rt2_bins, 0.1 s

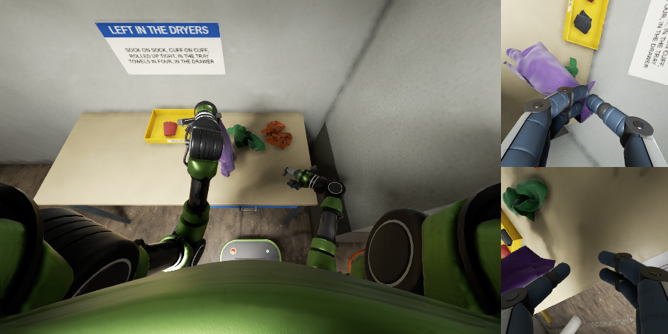R 447 -182 1002, 37 42 -83, -54 -62 -56, 34, tips 0 -26 145, 12 25 147, -12 25 147. L 544 139 1314, 64 10 -76, 76 11 65, 0, tips 0 10 147, 12 -4 147, -12 -7 148. Base. Head 0 63. Camera 96 0 1813, 45 0 -89, 0 -100 0

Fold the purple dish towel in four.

0 128 128 128 128 128 128 187 128 128 128 128 128 128 128 128 128 128 128 128 128 128 128 255 128 128 128 128 128 128 128 128 128 128 128 128 128 128
